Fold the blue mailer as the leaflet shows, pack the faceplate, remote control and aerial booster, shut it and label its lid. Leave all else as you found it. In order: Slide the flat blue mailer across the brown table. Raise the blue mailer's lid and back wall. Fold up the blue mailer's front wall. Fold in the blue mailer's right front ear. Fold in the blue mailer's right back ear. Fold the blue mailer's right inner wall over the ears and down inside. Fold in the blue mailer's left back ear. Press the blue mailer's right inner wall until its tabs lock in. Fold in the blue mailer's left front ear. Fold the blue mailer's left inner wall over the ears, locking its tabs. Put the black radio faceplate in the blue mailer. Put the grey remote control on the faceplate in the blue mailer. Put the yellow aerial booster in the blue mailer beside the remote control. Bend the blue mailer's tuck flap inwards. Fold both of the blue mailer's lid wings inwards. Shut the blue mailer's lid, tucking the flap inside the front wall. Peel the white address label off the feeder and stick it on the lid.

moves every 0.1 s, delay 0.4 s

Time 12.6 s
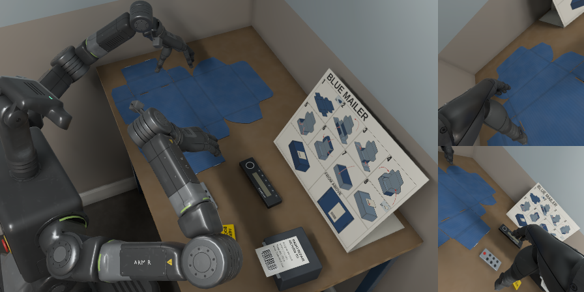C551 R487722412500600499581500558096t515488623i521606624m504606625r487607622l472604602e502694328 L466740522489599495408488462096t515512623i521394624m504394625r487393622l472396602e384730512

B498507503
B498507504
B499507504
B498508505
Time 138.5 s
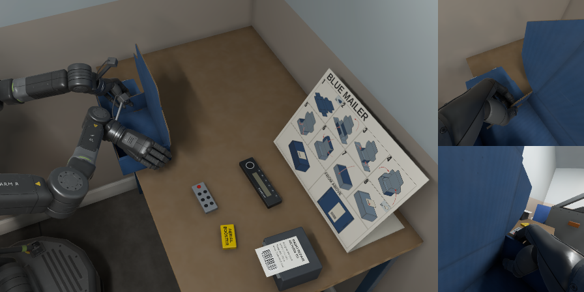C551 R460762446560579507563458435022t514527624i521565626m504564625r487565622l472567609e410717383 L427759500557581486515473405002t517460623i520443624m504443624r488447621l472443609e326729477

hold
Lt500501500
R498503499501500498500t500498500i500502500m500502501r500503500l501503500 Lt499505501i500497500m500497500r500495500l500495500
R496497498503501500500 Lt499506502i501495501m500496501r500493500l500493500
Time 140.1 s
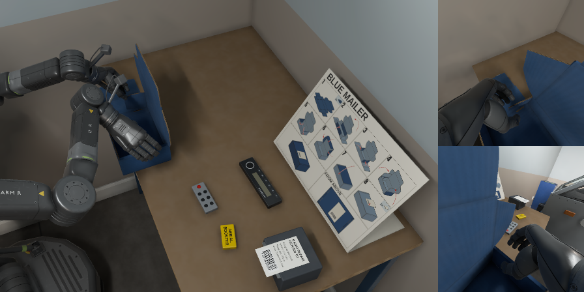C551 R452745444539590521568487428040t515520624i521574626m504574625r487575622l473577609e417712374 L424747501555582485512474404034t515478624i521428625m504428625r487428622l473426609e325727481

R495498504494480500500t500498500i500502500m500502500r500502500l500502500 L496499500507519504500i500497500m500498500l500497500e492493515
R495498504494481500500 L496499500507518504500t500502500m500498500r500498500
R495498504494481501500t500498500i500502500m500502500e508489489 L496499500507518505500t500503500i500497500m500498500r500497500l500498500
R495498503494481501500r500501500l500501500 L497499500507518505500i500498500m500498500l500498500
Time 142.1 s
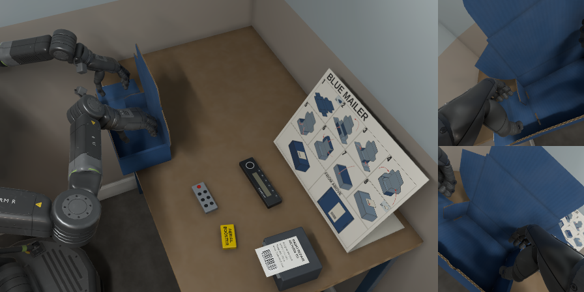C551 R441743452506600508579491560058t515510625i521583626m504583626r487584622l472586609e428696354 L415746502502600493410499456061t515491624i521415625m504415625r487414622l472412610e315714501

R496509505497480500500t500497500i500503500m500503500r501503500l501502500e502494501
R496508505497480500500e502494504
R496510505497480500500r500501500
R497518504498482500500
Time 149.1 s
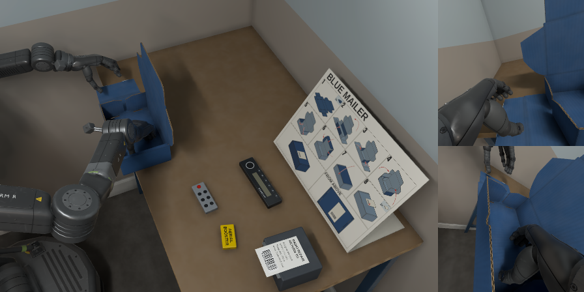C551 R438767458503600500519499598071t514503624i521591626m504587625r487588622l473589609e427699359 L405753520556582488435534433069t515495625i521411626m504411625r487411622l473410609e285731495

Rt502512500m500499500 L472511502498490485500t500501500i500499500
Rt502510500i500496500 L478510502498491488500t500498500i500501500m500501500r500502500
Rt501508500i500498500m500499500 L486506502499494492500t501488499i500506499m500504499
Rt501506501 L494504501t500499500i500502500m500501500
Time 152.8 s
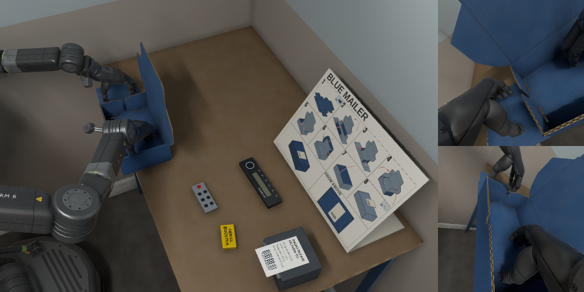C551 R438767458503600500519499598070t514504624i521591625m504586625r487588622l473589609e427699359 L418763506501600499409500460071t515496625i521410626m504410625r487409622l472408608e316717498

Rt501505501i500499501 L505500467501500497500t500508500i500495500m500495500r500497500l500497499
L500498473502500496500t500508500
Rt501508501i500498500m500501500 L498499483501500497500t501507499i501496499
Rt501511501i500497500m500499500 L499499491500500498500t502507499
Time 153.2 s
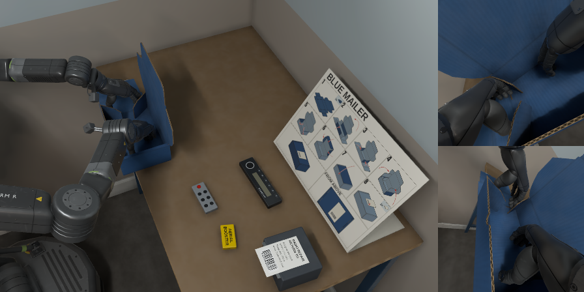C551 R438767458503600500519499598070t514503624i521590625m504586625r487588622l473589609e427699359 L423764494499600499408499460066t515492625i521411626m504411625r487409622l472408608e322719494

Rt501513500i500496500 Lt504508499
L500501497500500500500t505509499
Lt506510499
Ri500497500 L499501500t506510498
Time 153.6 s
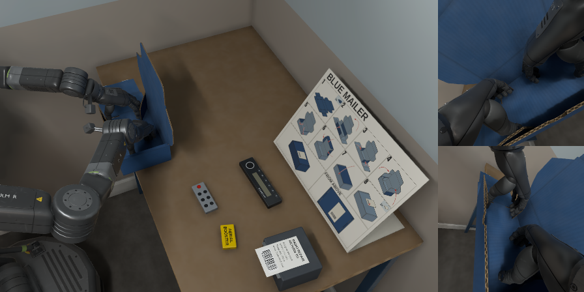C551 R438767459503600500519499598070t514503624i521590626m504586625r487588622l473589609e427699359 L423763485504600501408504460074t512496625i521406625m504407625r487406622l472405607e322722490

Rt501511500i500498500m500501500 L498502515499500502500t507510498e499494508
Rt501509501i500499500 L496502532498499504500t507510498e498489513
Rt501507500 L491501548499499504500t503509498i500501500
Rt501506500i499499500 L488498553499499502500t500504499
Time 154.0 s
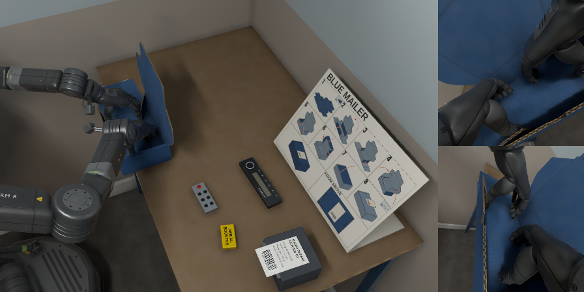C551 R438767459503600500519499598070t514503624i521590626m504586625r487588622l473589609e427699359 L423763485504600501408504461076t512497625i521405625m504407625r487406622l472405607e322722490

Rt501505500m499501500 L485496551498499498500t498500500
Rt501504501 L486493541497497494500t496495501i500502500r500501500
Ri500500501 L487491529496495490500t496493502m500501500
L489489519494493486500t498493501m500502500l500501500
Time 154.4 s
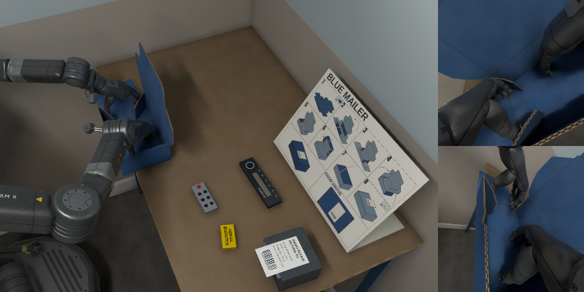C551 R438767458503600500519499598070t514503624i522590625m505587625r487588622l473589609e427699359 L420764497500600500408500460085t520506623i521406625m504407625r487406622l472405607e321719494

Ri500501500 L490488513493492484500t499493501i500503501
Rt501508501i499499500m500500501 L490488512493491483500t500498500i500501500m500502500r500501500l500501500
Rt502512500i499497500m500498500 L490489511493491483500t500497500i500503500m500501500
Rt502514500i499496500 L489491511493491484500t500499500i500501500m500502500r500502500l500501501
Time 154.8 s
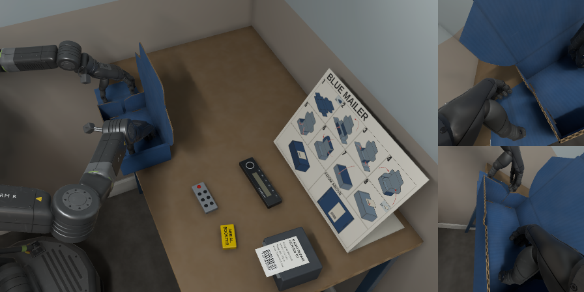C551 R438767459503600500519499598071t514503624i522590626m504587625r487588622l473589609e427699359 L414760513513599494411509454078t515501624i521408625m504407625r487407622l472406607e308719501

L487493510494491484500t500496500i500502500
Rt502512500 L483496510494491483500t500499500i500501500m500502500l500502501
Rt502509501i500497501m500500501 L480500507495491483500t500496500i500503500m500501500r500502500
Rt502507501i500498501 L476503506496490483500t500499500i500501500m500502500l500502501
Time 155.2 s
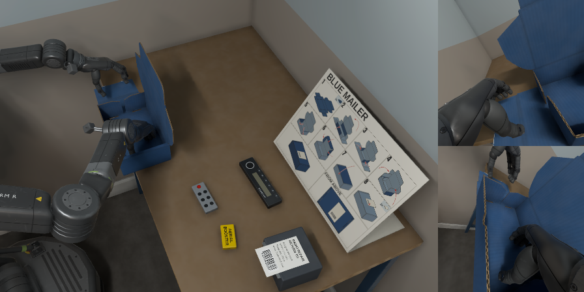C551 R438767458503600500519499598070t514503624i521590625m504587625r487588622l473589609e427699359 L411755517537592488422524442072t515497624i521411625m504409625r487408622l472407608e296723501

Rt502506501 L473507504497489484500t500496500i500503500r500503500
Ri500499500m500501500 L471509504497489484500t500499500i500501500m500502500r500501500l500502501
Rt502508501i499498500 L470511503497489484500t500497500i500503500r500502500
Rt502510500m501500500 L471511503497489484500t500492500i500505500m500503500r500502500l500502500
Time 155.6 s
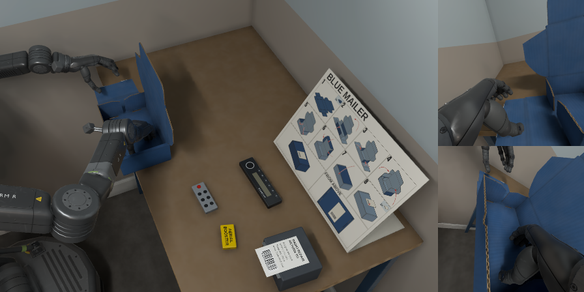C551 R438767458503600500519499598070t514503624i521590625m504586625r487588622l473589609e427699359 L404753520556582488435535433067t515494625i521412625m504411625r487410622l472409608e286728497

L476510502498490487500t500499500i500501500m500501500
L483508502499493491500t499502500i500499500m500501500
Rt502508501 L492505501499496495500
Rt502507501i500498500 Lt500502500
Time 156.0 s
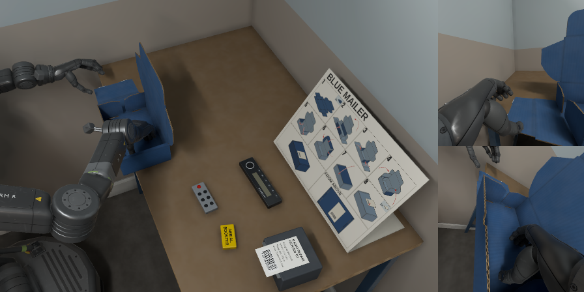C551 R438767458503600500519499598070t513503624i521590625m504586625r487588622l473589609e427699359 L391757522577564496458546421060t516490625i521416625m504413625r487412622l472411609e271742477

Rt502506501m500501500 Li500499500
Rt502505500i500499500m500501500
hold
Rt501504500 L503505500
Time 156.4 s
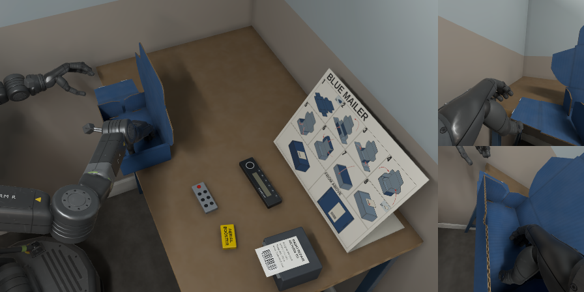C551 R438767458504600500519499598070t513504624i521591625m504587625r487588622l473589609e427699359 L386758522583556501468548418061t515491625i521415625m504414625r487413622l472412609e269745468

L503515501
Ri499500501 L506524502500499500500
L511529504
L518524507
L524513510500499501500
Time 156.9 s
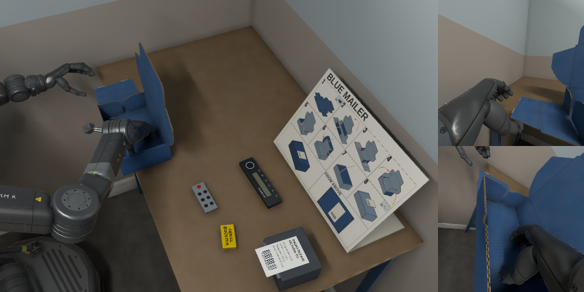C551 R438767458503600500519499598070t514504624i522591625m504587625r487588622l473589609e427699359 L386760522582557501468548418062t515491625i521415625m504414625r487413622l472412609e270746467

Rt502506501i500498500 L523497511499499501500r500501500
Rt502507501m500499500 L515484507497499501500
Rt502508501i500497500 L512476503495500501500i500501500m500501500l500501500
L509471501494500501500r501492501
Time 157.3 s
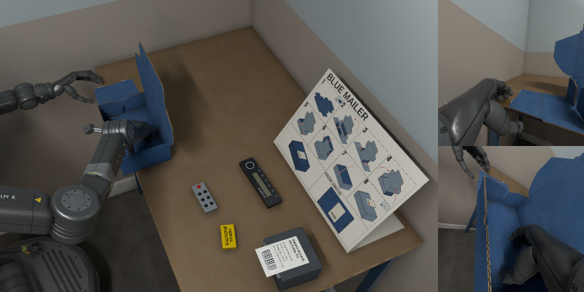C551 R438767458503600501519499598070t513504624i521591626m504587625r487588622l473589609e427699359 L391769524583556502469548418062t515491625i521415625m504414625r487413622l472412609e275747466

Ri500498500 L505471499494500501500t500497500i500502500r500503500l500505500e495494514
Rt502508501 L504471494494500502500t501492500i500504500m500502500r500500499l501500500
L505472492493499502500t501487499i500506500m500503499l500499500
L507473488493498502500t501500500i500499500m500501500r500499500
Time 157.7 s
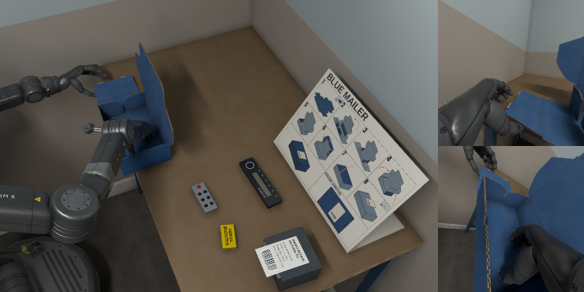C551 R438767458503600500519499598070t513503624i521590626m504587625r487588622l473589609e427699359 L396763527582557501470544416063t515492624i521415625m504415625r487415622l472413609e281746468

Rt502507500 L508476486493498502500
L509478483493497502500t502507500
L510481480493497502500i500499500l500501500
Ri499499500m500501500 L511483478494497502500
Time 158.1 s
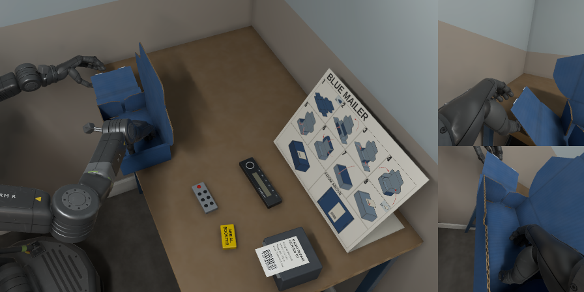C551 R438767458503600500519499598070t514503624i521590625m504587625r487588622l473589609e427699359 L397751524581559496470536411051t514485624i521420625m504417625r487415621l473413609e280745472

Rt501506501 L513485477494496502500i500501500m500501500r500501500e520504487
Rt501505501i500499500 L515488476495495502500e520502490
Rt501504501 L517491476495494503500t501497500r500501500l500501500e521500492
Ri500500501 L518493476496493504500t501498500i500501500r500501500e523498493
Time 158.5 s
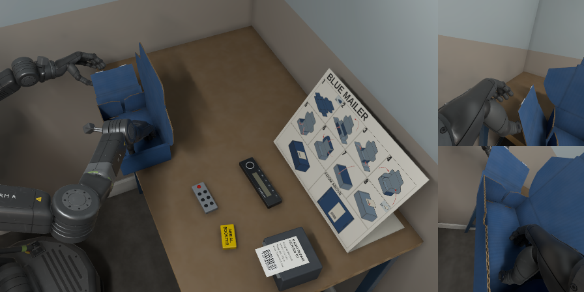C551 R438767458503600500519499598070t514503624i521590625m504587625r487588622l473589609e427699359 L400743516579560494473526407059t514490624i521416625m504416625r487415622l472414609e286746468

L520496477496491505500t501497500i500502500m500501500r500502500l500501500e527497493
L521501477495490506500t501494500i500504500m500503500e529496492
Rt502509500i499498500m500499500 L522507480494489506500t501489500i500507500m500504500r500502500l500502500e530495492
Rt502513500i499496500m500498500 L522513482494488506500t500501501i500501500m500501500e529493493
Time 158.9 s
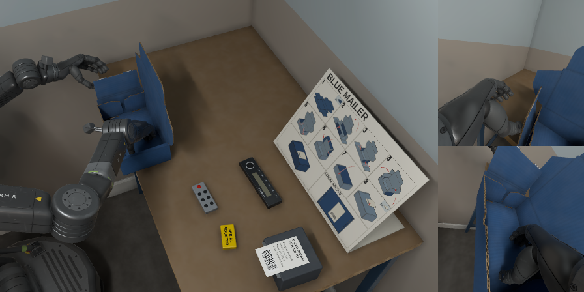C551 R438767458503600500519499598070t513503624i521590625m504587625r487588622l473589609e427699359 L406738507578563495479519404057t515489624i521417625m504417625r487416622l472415609e294747464

Rt502516500i499494500m500497500 L520519485494488506500t500505501i500499500m500501500r500502500l500502500e527492497
Rt502514500i500494500m500499500 L519523487494488507500t500509501i500498500e524490502
Rt502510500i500496500 L518528493493489507500i500501500m500502500r500502500l500501500e523489507
Rt502508500i500497500m500501500 L517530500493490507500t500507500l500501500e521488509
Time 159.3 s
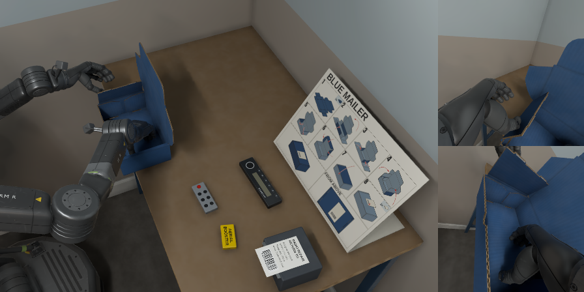C551 R438767458503600500519499598070t513504624i521591626m504586625r487588622l473589609e427699359 L414740498573569503494510401042t515478624i521422625m504420625r487419622l472417609e308745460

Rt502506501 L515530505493492507500t499500500i500501500m500501500r500503500l500503500e519488510
Rt502505501i500498501m500502501 L513525507494494506500t500491499i500503500m500501500e517487512
L511521508495495506500t500480497i500508499m500504499r500505500l500505500e516488510
Rt501504501 L509517510495496506500t501468492i499514498m500507498
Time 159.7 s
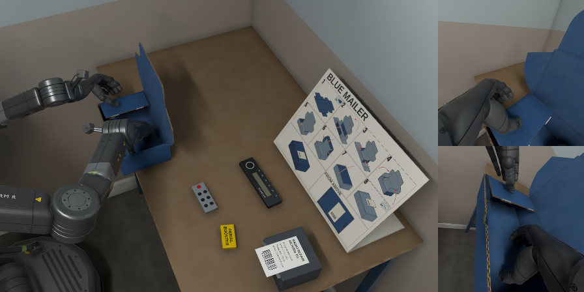C551 R438767458503600500519499598069t513504624i521591625m504585625r487588622l473589609e427699359 L420749494566575507510501400049t516486625i521421625m504421625r487421622l472418609e317741463

Ri499499500 L509513509495498505500t500480496i499507499m500504499
Rt501505501i499498500 L508509510495499504500t501485497i500507499m500506500r500504500l500503500e511490506
Rt501508500i499497500m499501500 L507506509496500504500i500508499m500506500r500506500l500506500e509491508
L505504508t501490497i500509498m500506499r500506500l500506500e507493506
